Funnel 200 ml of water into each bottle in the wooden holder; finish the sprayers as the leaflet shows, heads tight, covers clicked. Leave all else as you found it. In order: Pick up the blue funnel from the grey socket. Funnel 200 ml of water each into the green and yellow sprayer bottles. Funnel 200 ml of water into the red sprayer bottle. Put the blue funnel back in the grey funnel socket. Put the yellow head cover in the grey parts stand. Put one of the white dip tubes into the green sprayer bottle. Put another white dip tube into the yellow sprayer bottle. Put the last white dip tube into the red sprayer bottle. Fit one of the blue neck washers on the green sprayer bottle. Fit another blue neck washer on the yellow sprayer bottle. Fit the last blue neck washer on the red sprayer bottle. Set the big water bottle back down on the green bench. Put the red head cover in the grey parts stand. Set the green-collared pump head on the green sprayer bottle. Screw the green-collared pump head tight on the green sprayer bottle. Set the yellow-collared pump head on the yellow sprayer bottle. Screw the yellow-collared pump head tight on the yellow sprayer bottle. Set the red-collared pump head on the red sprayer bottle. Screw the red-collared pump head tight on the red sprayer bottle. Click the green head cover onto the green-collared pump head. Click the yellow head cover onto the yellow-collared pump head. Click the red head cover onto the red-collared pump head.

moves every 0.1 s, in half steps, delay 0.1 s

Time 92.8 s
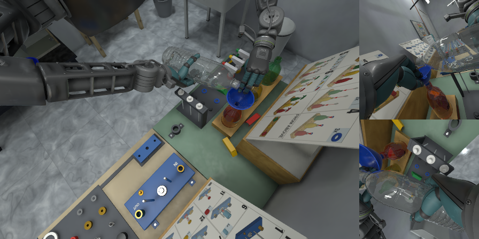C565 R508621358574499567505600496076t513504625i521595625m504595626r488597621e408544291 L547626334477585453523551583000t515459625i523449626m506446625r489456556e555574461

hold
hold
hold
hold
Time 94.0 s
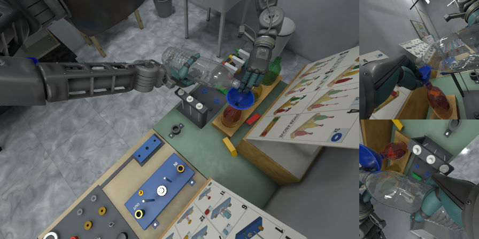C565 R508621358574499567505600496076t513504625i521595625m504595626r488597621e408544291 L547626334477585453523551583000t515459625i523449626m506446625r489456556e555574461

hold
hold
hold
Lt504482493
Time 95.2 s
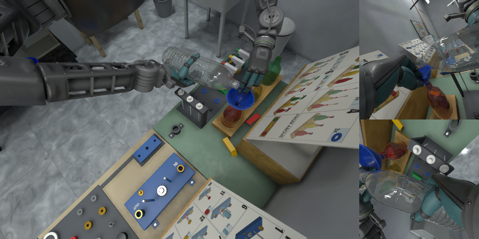C565 R508621358574499567505600496076t513504625i521595625m504595626r488597621e408544291 L547626334477585453523551583000t515459625i523449626m506446625r489456556e555574461

hold
hold
hold
hold
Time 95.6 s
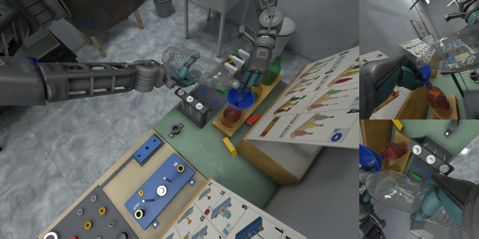C565 R508621358574499567505600496076t513504625i522595625m504595626r488597621e408544291 L547626334477585453523551583000t515459625i523449626m506446625r489456556e555574461

hold
hold
hold
hold
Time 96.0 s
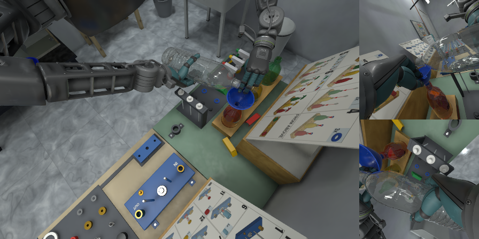C565 R508621358574499567505600496076t513504625i521595625m504595626r488597621e408544291 L547626334477585453523551583000t515459625i523449626m506446625r489456556e555574461

hold
hold
hold
hold
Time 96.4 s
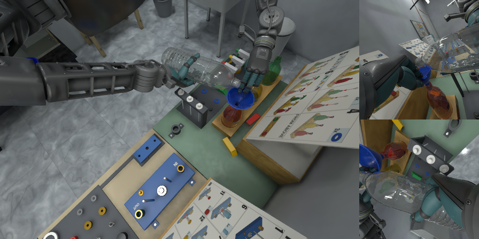C565 R508621358574499567505600496076t513504625i522595625m504595626r488597621e408544291 L547626334477585453523551583000t515459625i523449626m506446625r489456556e555574461

hold
hold
hold
hold
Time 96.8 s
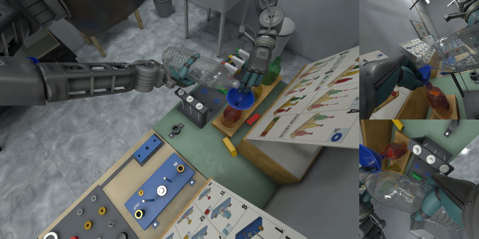C565 R508621358574499567505600496076t513504625i521595625m504595626r488597621e408544291 L547626334477585453523551583000t515459625i523449626m506446625r489456556e555574461

hold
hold
hold
hold
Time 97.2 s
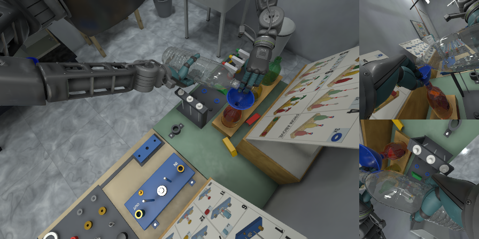C565 R508621358574499567505600496076t513504625i521595625m504595626r488597621e408544291 L547626334477585453523551583000t515459625i523449626m506446625r489456556e555574461

hold
hold
hold
hold
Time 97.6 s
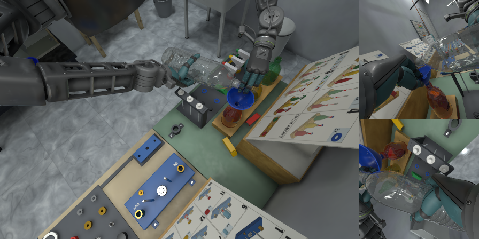C565 R508621358574499567505600496076t513504625i521595625m504595626r488597621e408544291 L547626334477585453523551583000t515459625i523449626m506446625r489456556e555574461

hold
hold
hold
hold
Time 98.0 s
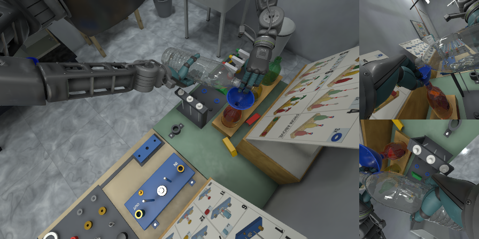C565 R508621358574499567505600496076t513504625i521595625m504595626r488597621e407544291 L547626334477585453523551583000t515459625i523449626m506446625r489456556e555574461

hold
hold
hold
hold
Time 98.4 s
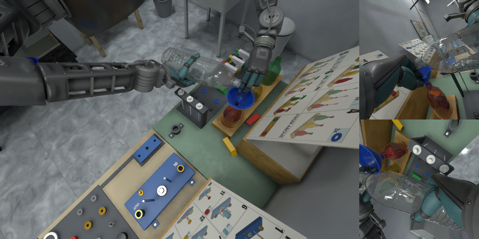C565 R508621358574499567505600496076t513504625i521595625m504595626r488597621e407544291 L547626334477585453523551583000t515459625i523449626m506446625r489456556e555574461

hold
hold
hold
hold
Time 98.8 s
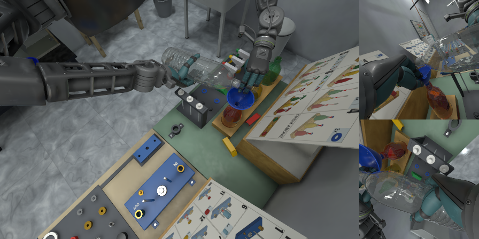C565 R508621358574499567505600496076t513504625i522595625m504595626r488597621e407544291 L547626334477585453523551583000t515459625i523449626m506446625r489456556e555574461

hold
hold
hold
hold
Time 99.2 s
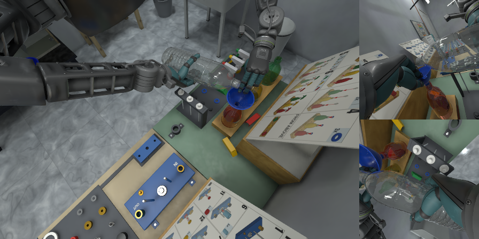C565 R508621358574499567505600496076t513504625i521595625m504595626r488597621e407544291 L547626334477585453523551583000t515459625i523449626m506446625r489456556e555574461

hold
hold
hold
hold
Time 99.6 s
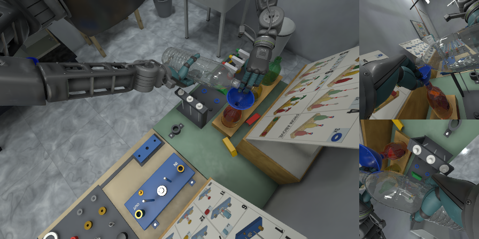C565 R508621358574499567505600496076t513504625i522595625m504595626r488597621e407544291 L547626334477585453523551583000t515459625i523449626m506446625r489456556e555574461

hold
Lm499506497
hold
hold
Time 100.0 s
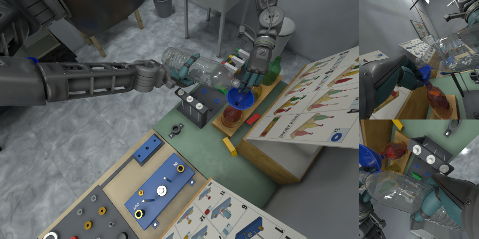C565 R508621358574499567505600496076t513504625i521595625m504595626r488597621e407544291 L547626334477585453523551583000t515459625i523449626m506446625r489456556e555574461

hold
hold
hold
hold
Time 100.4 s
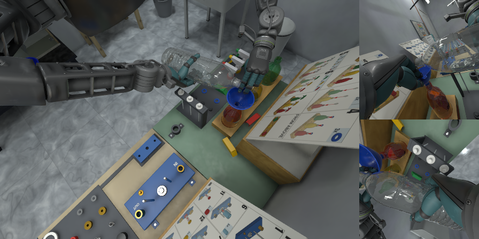C565 R508621358574499567505600496076t513504625i521595625m504595626r488597621e407544291 L547626334477585453523551583000t515459625i523449626m506445625r489456556e555574461

hold
hold
hold
hold
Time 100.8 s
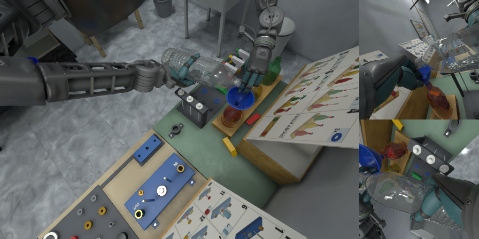C565 R508621358574499567505600496076t513504625i522595625m504595626r488597621e407544291 L547626334477585453523551583000t515459625i523449626m506445625r489456556e555574461

hold
hold
hold
hold
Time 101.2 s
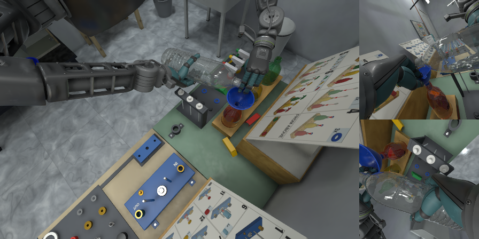C565 R508621358574499567505600496076t513504625i522595625m504595626r488597621e407544291 L547626334477585453523551583000t515459625i523449626m506445625r489456556e555574461

hold
hold
hold
hold
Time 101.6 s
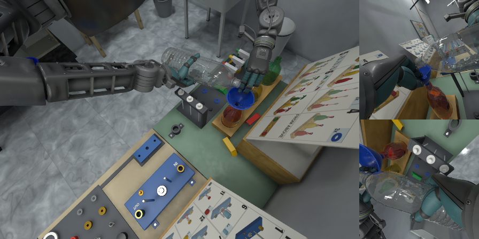C565 R508621358574499567505600496076t513504625i522595625m504595626r488597621e407544291 L547626334477585453523551583000t515459625i523449626m506445625r489456556e555574461

hold
hold
hold
hold
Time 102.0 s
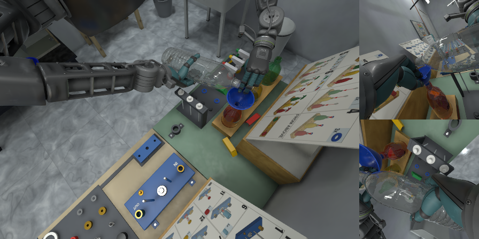C565 R508621358574499567505600496076t513504625i521595625m504595626r488597621e407544291 L547626334477585453523551583000t515459625i523449626m506445625r489456556e555574461

hold
hold
Li497513494
hold
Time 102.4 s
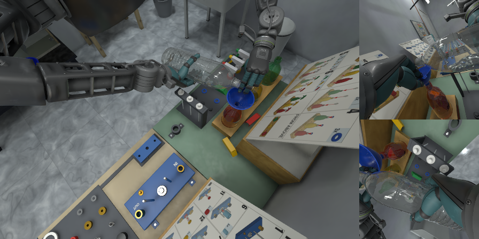C565 R508621358574499567505600496076t513504625i521595625m504595626r488597621e407544291 L547626334477585453523551583000t515459625i523449626m506445625r489456556e555574461

hold
hold
hold
hold
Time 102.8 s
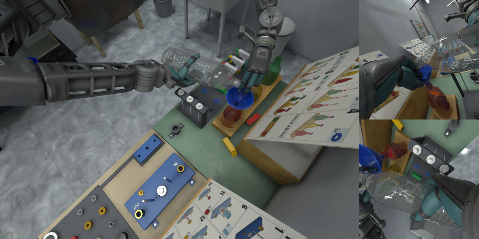C565 R508621358574499567505600496076t513504625i522595625m504595626r488597621e407544291 L547626334477585453523551583000t515460625i525449625m506445625r489456556e555574461

hold
hold
hold
hold
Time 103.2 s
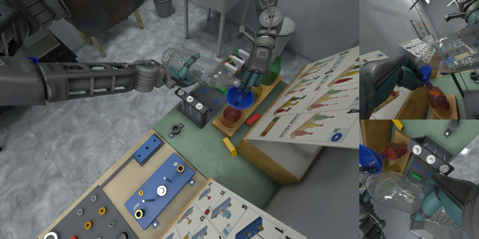C565 R508621358574499567505600496076t513504625i521595625m504595626r488597621e407544291 L547626334477585453523551583000t515460625i525449625m506445625r489456556e555574461

hold
hold
hold
hold
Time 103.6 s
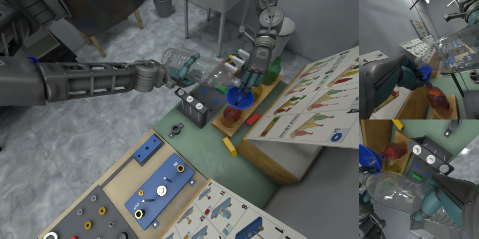C565 R508621358574499567505600496076t513504625i521595625m504595626r488597621e407544291 L547626334477585453523551583000t515460625i525449625m506445625r489456556e555574461

hold
hold
hold
hold
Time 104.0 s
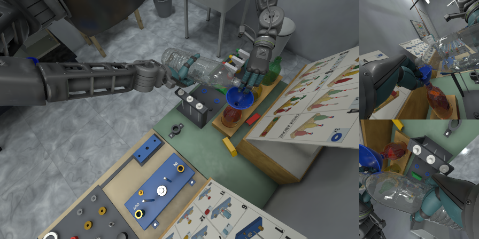C565 R508621358574499567505600496076t513504625i521595625m504595626r488597621e407544291 L547626334477585453523551583000t515460625i525449625m506445625r489456556e555574461

hold
hold
hold
hold
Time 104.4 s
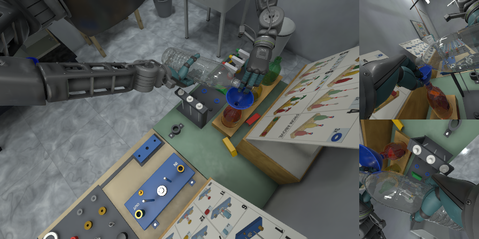C565 R508621358574499567505600496076t513504625i521595625m504595626r488597621e407544291 L547626334477585453523551583000t515460625i525449625m506445625r489456556e555574461

hold
hold
hold
hold
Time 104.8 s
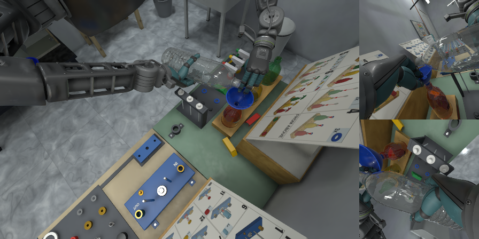C565 R508621358574499567505600496076t513504625i522594625m504595626r488597621e407544291 L547626334477585453523551583000t515460625i525449625m506445625r489456556e555574461

hold
hold
hold
hold
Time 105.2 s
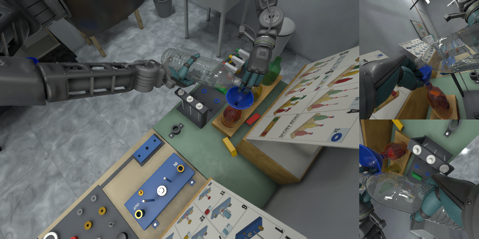C565 R508621358574499567505600496076t513504625i521595625m504595626r488597621e407544291 L547626334477585453523551583000t515460625i525449625m506445625r489456556e555574461

hold
hold
hold
Rt503520499i499485501m500491499
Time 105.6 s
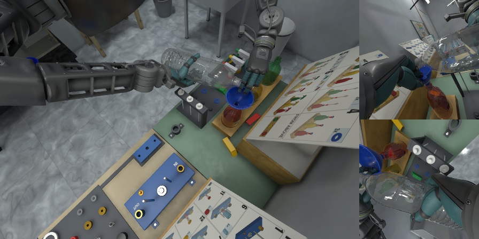C565 R508621358574499567505600496076t513504625i522594625m504595626r488597621e407544291 L547626334477585453523551583000t515460625i525449625m506445625r489456556e555574461

hold
hold
hold
Rt503522500i499484501m500490500r500496501
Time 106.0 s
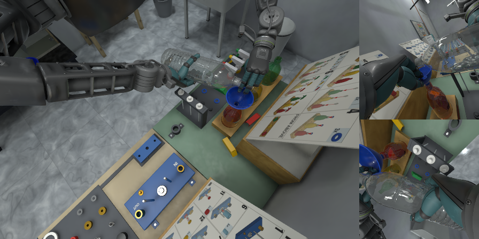C565 R508621358574499567505600496075t513504624i521594625m504594625r488597621e407544291 L547626334477585453523551583000t515460625i525449625m506445625r489456556e555574461

hold
hold
Lt504481492m500508496
Rt503522499m500490499r500498500
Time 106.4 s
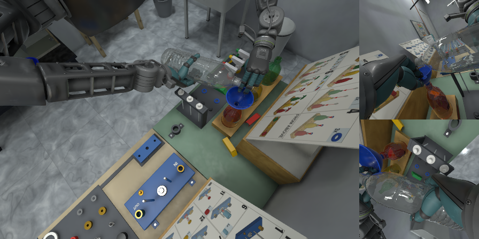C565 R508621358574499567505600496075t513503624i521593625m504594626r488596622e407544291 L547626334477585453523551583000t515460625i525449625m506445625r489456556e555574461

hold
hold
Lm499507497
hold
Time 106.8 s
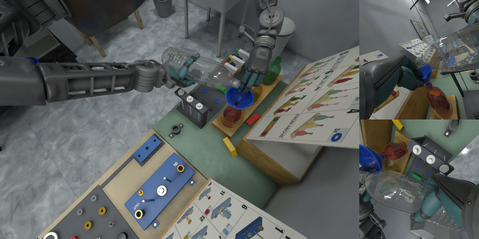C565 R508621358574499567505600496075t513504624i521593625m504593625r488596622e407544291 L547626334477585453522551583000t515460624i525450625m507445625r489456556e555574461

hold
hold
hold
hold
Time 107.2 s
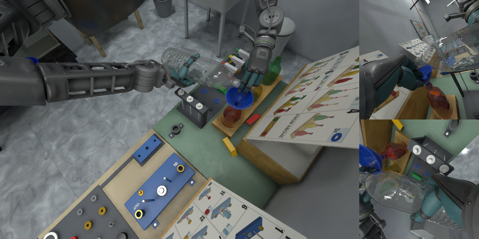C565 R508621358574499567505600496075t513504624i521593625m504593625r488596622e407544291 L547626334477585453523551583000t515459624i525450625m507445625r489456556e555574461

hold
hold
hold
hold
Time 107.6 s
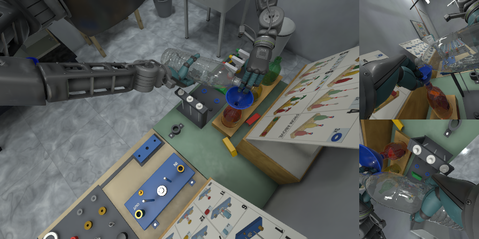C565 R508621358574499567505600496075t513504624i521593625m504593625r488596622e407544291 L547626334477585453523551583000t515459624i525450625m507445625r489456556e555574461

hold
hold
hold
hold
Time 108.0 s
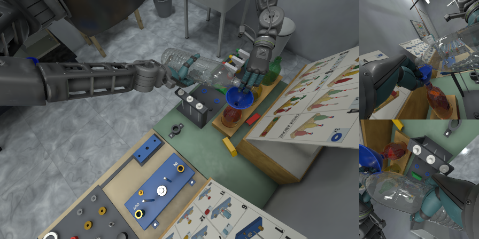C565 R508621358574499567505600496075t513504624i521593625m504593625r488596622e407544291 L547626334477585453522551583000t515459624i525450625m507445625r489456556e555574461

hold
hold
hold
Lt505481492i496512495
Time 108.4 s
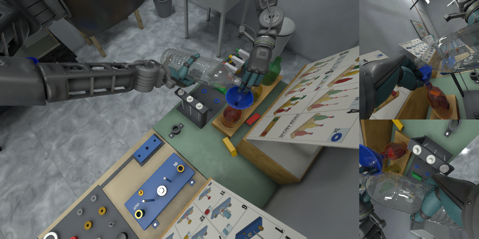C565 R508621358574499567505600496075t513504624i521593625m504593625r488596622e407544291 L547626334477585453523551583000t515459624i525450625m507445625r489456556e555574461

hold
hold
hold
hold
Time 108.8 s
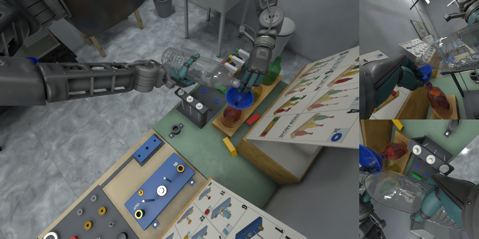C565 R508621358574499567505600496075t513504624i521593625m504593625r488596622e407544291 L547626334477585453522551583000t516460624i525449626m507445625r489456556e555574461

hold
hold
hold
hold
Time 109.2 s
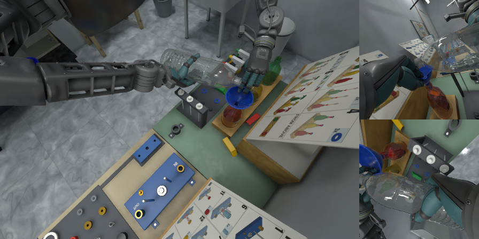C565 R508621358574499567505600496074t513504624i521593625m504593625r488596622e407544291 L547626334477585453523551583000t516460624i525450626m507445625r489456556e555574461

hold
hold
hold
hold
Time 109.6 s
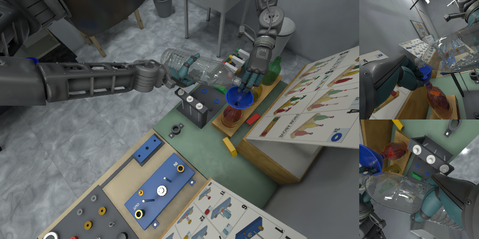C565 R508621358574499567505600496074t513504624i521593625m504593625r488596622e407544291 L547626334477585453523551583000t516460624i525450626m507445625r489456556e555574461

hold
hold
hold
hold
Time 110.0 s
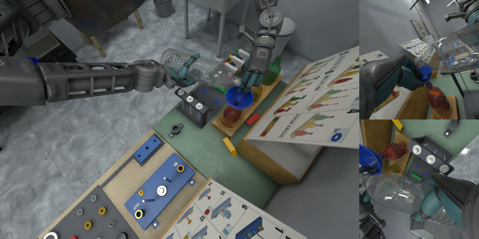C565 R508621358574499567505600496074t513504624i521593625m504593625r488596622e407544291 L547626334477585453523551583000t516460624i525450626m507445625r489456556e555574461

hold
hold
hold
hold
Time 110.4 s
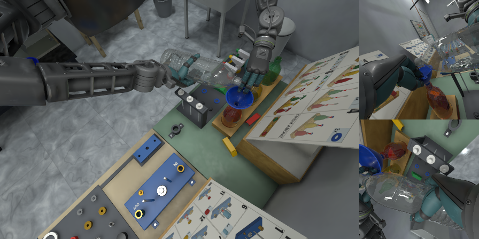C565 R508621358574499567505600496074t513504624i521593625m504593625r488596622e407544291 L547626334477585453523551583000t516460624i525450626m507445625r489456556e555574461

hold
hold
hold
hold
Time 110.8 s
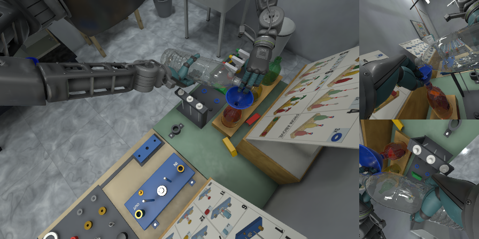C565 R508621358574499567505600496074t513504624i521593625m504593625r488596622e407544291 L547626334477585453522551583000t516460624i525450626m507445625r489456556e555574461

hold
hold
hold
hold
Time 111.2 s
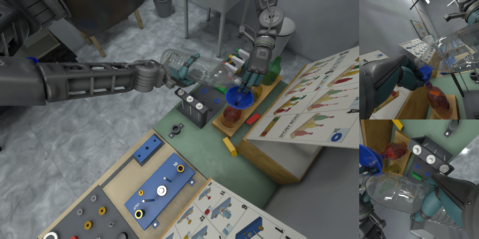C565 R508621358574499567505600496074t513504624i521593625m504593625r488596622e407544291 L547626334477585453523551583000t516460624i525450626m507445625r489456556e555574461

hold
hold
hold
Lt506481492m499508496
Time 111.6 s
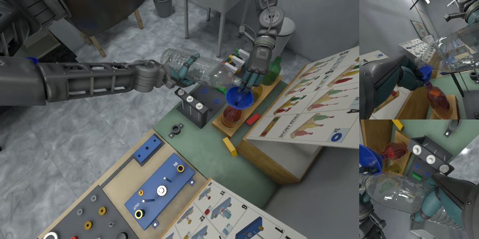C565 R508621358574499567505600496074t513504624i521593625m504593625r488596622e407544291 L547626334477585453522551583000t516460624i525450626m507445625r489456556e555574461

hold
hold
hold
hold
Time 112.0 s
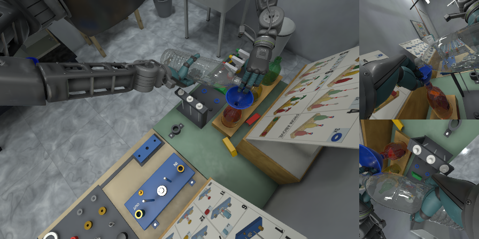C565 R508621358574499567505600496074t513504624i521593625m504593625r488596622e407544291 L547626334477585453523551583000t516460624i525450626m507445625r489456556e555574461

hold
hold
hold
hold
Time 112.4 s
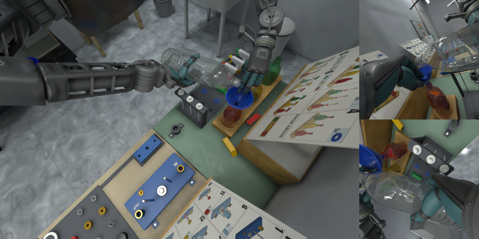C565 R508621358574499567505600496074t513504624i521593625m504593625r488596622e407544291 L547626334477585453522551583000t516460624i525450626m507445625r489456556e555574461

hold
hold
hold
hold
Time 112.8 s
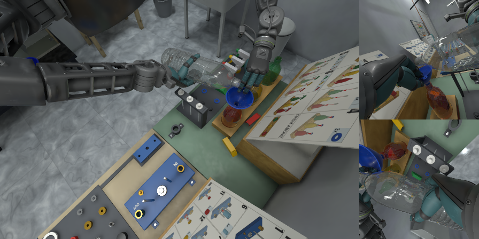C565 R508621358574499567505600496074t513504624i521593625m504593625r488596622e407544291 L547626334477585453523551583000t516460624i525450626m507445625r489456556e555574461

hold
hold
hold
hold
